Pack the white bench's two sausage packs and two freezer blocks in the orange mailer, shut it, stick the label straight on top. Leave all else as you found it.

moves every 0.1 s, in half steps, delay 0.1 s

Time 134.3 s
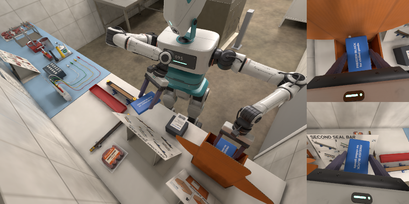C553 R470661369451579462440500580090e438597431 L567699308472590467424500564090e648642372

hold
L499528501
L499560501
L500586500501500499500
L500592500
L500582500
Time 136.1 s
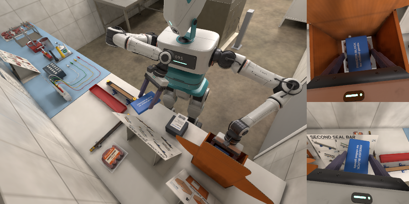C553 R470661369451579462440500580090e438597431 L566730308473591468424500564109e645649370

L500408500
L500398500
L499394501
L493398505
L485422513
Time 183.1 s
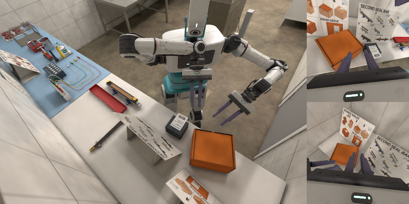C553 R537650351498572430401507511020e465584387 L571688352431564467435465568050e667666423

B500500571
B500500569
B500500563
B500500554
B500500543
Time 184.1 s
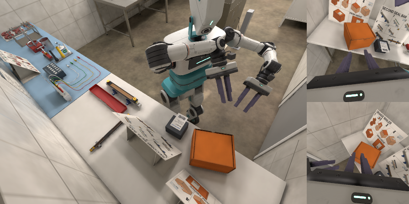C553 R571650358520572434403507478020e493584368 L603688369445564447417465543050e670666471

L499496506 B455500507
B446500508
B441499508
B441499508
R500500500 B444499508
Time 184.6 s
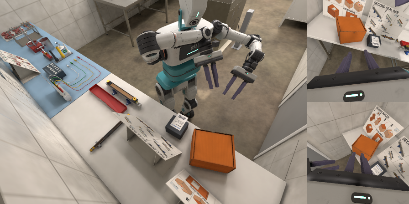C553 R562650382522572434403507476020e485584387 L593687394446564445416465541050e659666494

B451500507
B462500506
B475500504
B489500502
hold
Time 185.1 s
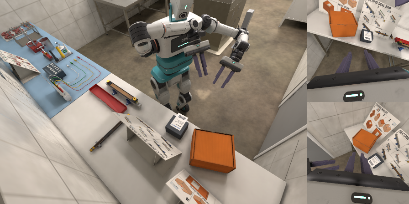C553 R553650402523571434404507473020e475584407 L584687415448564444415465539050e647666518

hold
hold
hold
hold
hold
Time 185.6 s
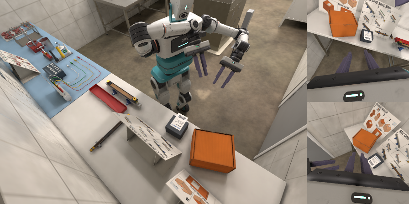C553 R553650401523572434404507473020e475584407 L584687414448564444415465539050e647666518

L487506495503494507500
L470512487507488514500
L459518482510484519500
L452520478513480522500
L448522477513478522500
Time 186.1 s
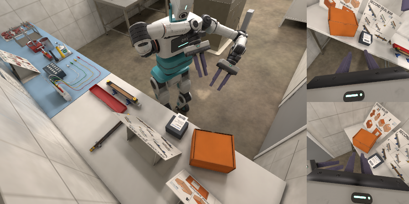C553 R553650401523572434404507473020e475584407 L578690411446562443416454529050e646669515

L448522477513476524500
L448522477513476524500
L450522478513478524500
L450522478513478524500
L450522478513478524500
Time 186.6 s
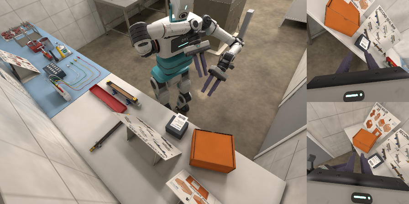C553 R553650401523572434404507473020e475584407 L563697405446558439425434504050e640678507

L448522477513478524500
L448522477513478524500
L450522476513476524500
L452524476513476524500
L450522478513478524500
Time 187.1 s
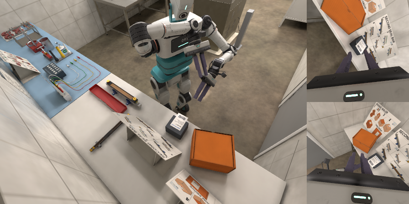C553 R553650401523572434404507473020e475584407 L549703398447553434444420481050e629690501

L450522478513478524500
L452522478513478522500
L456520479511480521500e445532489
L469514484508484516500
L479510491506490510500
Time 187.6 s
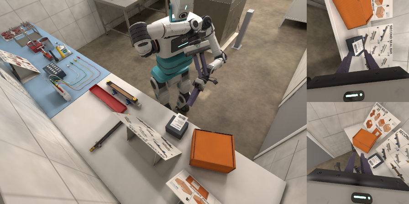C553 R553650401523572434404507474020e475584407 L536708392449550430467414462050e613701497

L491504496
L496502499500498502500
hold
L500500500500500500500
hold
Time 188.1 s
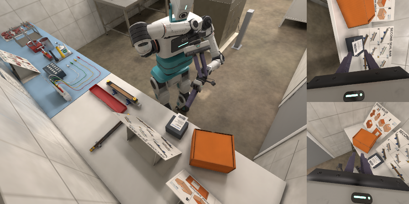C553 R553650401523572434404507473020e475584407 L534709392450550429471413459050e609703497

hold
L489512485
L478526472
L473534465
L473532465
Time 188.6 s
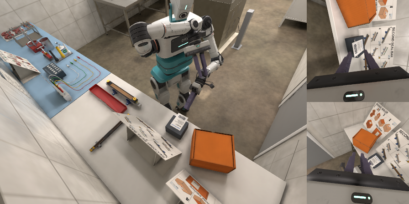C553 R553650401523572434404507473020e475584407 L531713388450550430471413459050e606704494

L478526470
L481520475
L483516477
L486514480
L492508490
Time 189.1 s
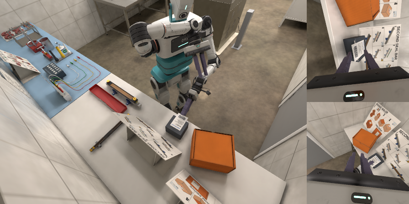C553 R553650401523572434404507473020e475584407 L525720379450550430471413459050e599704489

hold
hold
L500500500500500498460
L500500500500500498460
L500500500500500500460
hold
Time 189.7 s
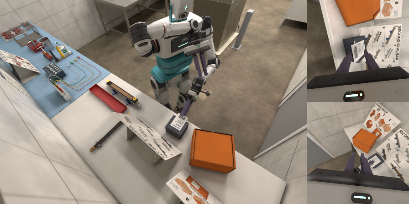C553 R553650401523572434404507473020e475584407 L525720379450551430470414459050e598704488

hold
L499496496498500501470
L496500493
hold
hold
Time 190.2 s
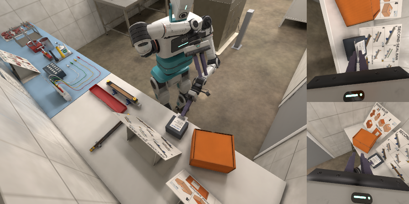C553 R553650401523572434404507473020e475584407 L525720379450550430471413459010e598704488

hold
hold
hold
R496512472500498500480
R490526444501494502500
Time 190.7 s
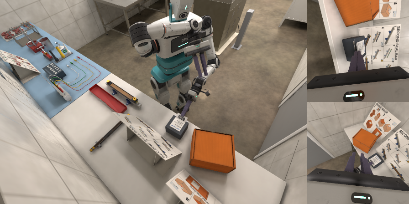C553 R553650401523572434404507473020e475584407 L525720379450549429471413460000e598704488

R483538422503492503500
R482542411501492502500 L501500502
R483544406501490502500 L505478505e512490491
R483542406501490502500 L508452510
R483542408501492502500e451546480 L509432512
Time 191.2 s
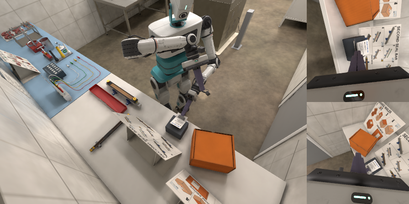C553 R550660380526574438406505467000e463596398 L526718380450550429471413459000e599704488

R483544408501490504500e458542486 L511426515
R483542406501490504500e462542487 L512426511
R483542406501490502500e468540488 L514426503
R483542406501492502500 L521428480500496500500
R483542406501492502500 L528432457500492500500
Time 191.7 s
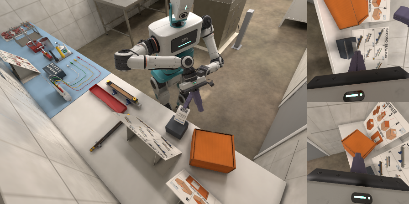C553 R545672355529576442409503459000e451608394 L529699382450550429471413459000e603699483

R483544408501490502500 L536440434500488500500
R481544407501490502500 L541446423500486500500
R483542408501490502500 L542452417500484500500
R486538410501492502500 L547458414500484500500
R490530430500494500500e516514492 L550470411498482500500
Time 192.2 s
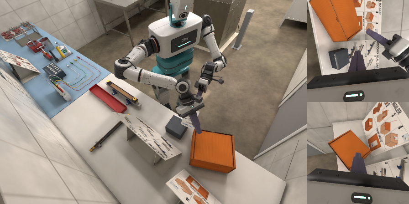C553 R540684329531578446413500451000e449618391 L538683365458550425476414456000e601688470

R493520451500496500500e514512493 L552484409498482500500
R498508475e507510496 L552498408498482500500
Re502504499 L554510410498482500500
L554522412498482500500e488456471
L550530417498482500500e491450469
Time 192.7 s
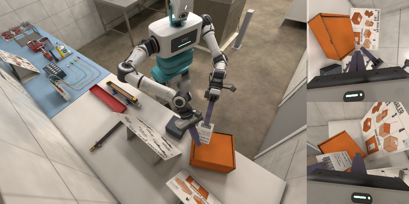C553 R538689318532579448415500448000e452621389 L552679340470551419483414453000e597677459

L542528434500484500500e491454477
L531522456500488500500e492466484
L518512475498494500500e496482491
hold
hold
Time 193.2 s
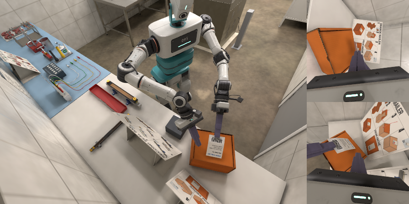C553 R538689318532579447415500448000e452621389 L562685325480550416488414451000e594666453

L500502500
hold
hold
hold
L500512500
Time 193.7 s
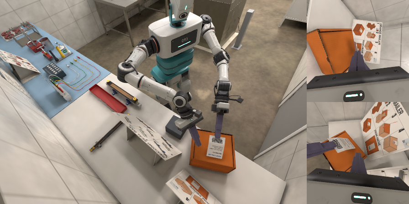C553 R538689318532579447415500448000e452621389 L562686325480550416488413451000e594666453

L501524504
L502528509
R504502499 L504528511
R525508491500498500500 L505530514
R549518483 L505530515
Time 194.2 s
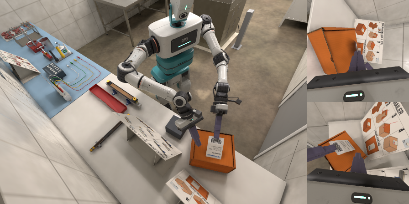C553 R538689318532579447415500448000e452621389 L562691327480550416488413451000e595670455

R571528478 L505532515
R580534476 L505532514
R571542478 L504532511
R556546482 L502530509
R531540489 L501518506
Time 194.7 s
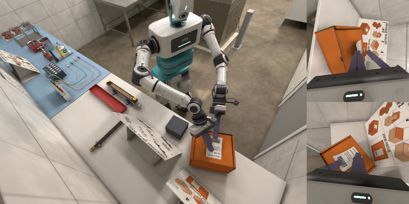C553 R556697312532579448415500447000e471627386 L563700330480550416488413451000e597676459

R511532496
R500524498
R498520500
R500512500
hold
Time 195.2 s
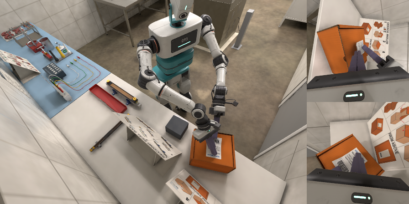C553 R560705310533579448415500447000e477632385 L563702331480550416488413452000e597678460

R500508500 L500502500
hold
hold
L500500500
L500500500502500500512
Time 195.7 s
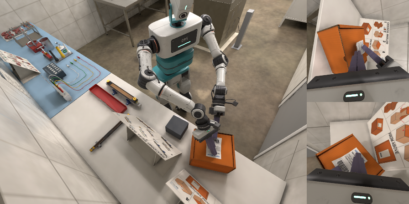C553 R560705311533578447415500447000e477632385 L563702331480550416488413452000e597678460

hold
L500500500500500500500
hold
hold
hold
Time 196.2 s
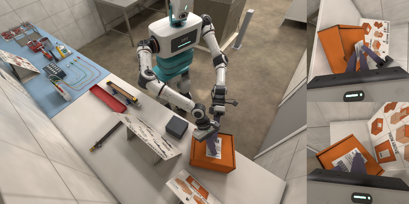C553 R560705311533578447415500447000e477632385 L563702331480550416488413451012e597677459

L501500502
L505498522
R500506502e506494499 L515496542
R501494513 L530486548
R506482528 L542474541
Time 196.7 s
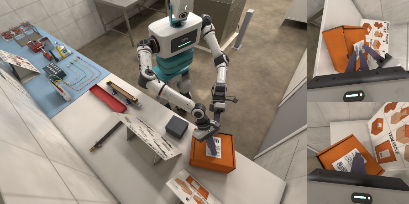C553 R560705311533579448415500447000e477631385 L566701337480550416488413451012e601680463

R507484539 L557460536
R510498544 L569452531
R507516530 L561458520
R502522511 L542470514
R500518500 L521484507
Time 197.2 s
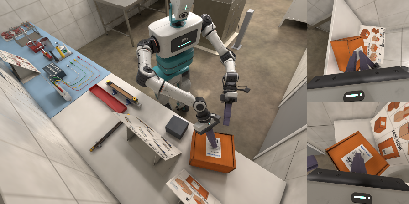C553 R562705320532579448415500447000e475628386 L581691345480550416488413451012e614680470

hold
hold
R500506502
R501494513
R506482528
R509484539
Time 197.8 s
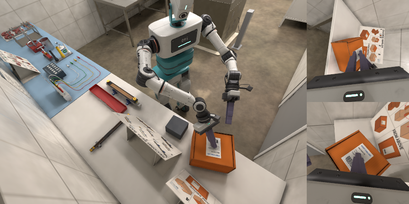C553 R562705321533579448415500447000e475628386 L582689346480550416488414451012e616679471

R510498544
R507516530
R504522511
R501518502
hold
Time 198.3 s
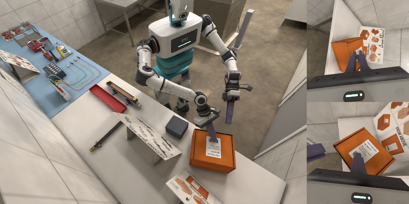C553 R564706329533579448415500447000e475626386 L582689346480550416488413451012e616679471

R500508500
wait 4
L501502496
hold
hold
hold
R500482502 L520488501500500500540
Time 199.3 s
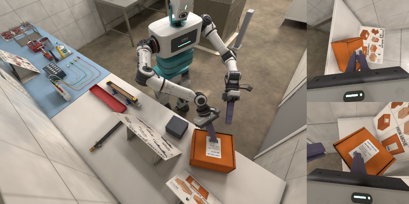C553 R564706329533578447415500447000e475627386 L582689346480550416488413451012e615679471

R495454503502500500540e490470506 L542474504500500500540e527478506
R478432513500500500540 L558464505500500500540
R460430530500500500540 L562460506500500500540
R446436537500500500540 L551466504500500500525
R439444541500500500540 L534478504
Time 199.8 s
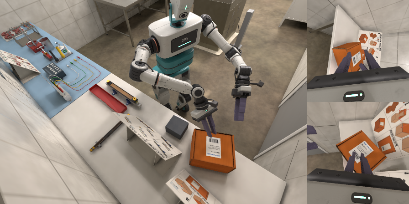C553 R558692333533578447415500447031e468619387 L595681347480550416488413451060e621674472

R439448543500500500530 L518488502
R441450540e431476523
R451462532e446482520
R466474523e464490514
R483486512
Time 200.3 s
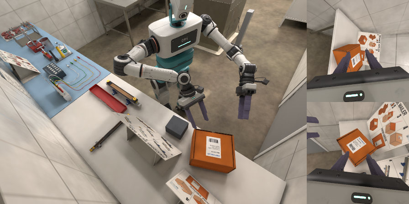C553 R543679344533578447415500447070e449613392 L598679347480550416488413451060e624672473

hold
hold
hold
hold
hold
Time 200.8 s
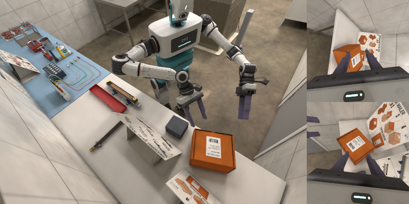C553 R542678344533578447415500447070e447612393 L598679347480550416488413451060e623672473

hold
L498500500
hold
hold
hold
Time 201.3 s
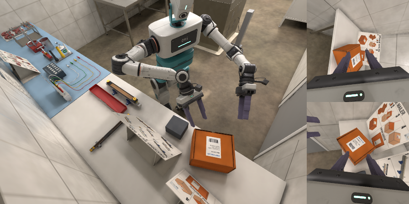C553 R542678344533578447415500447070e447612393 L598679347480550416488413451060e623672473

done
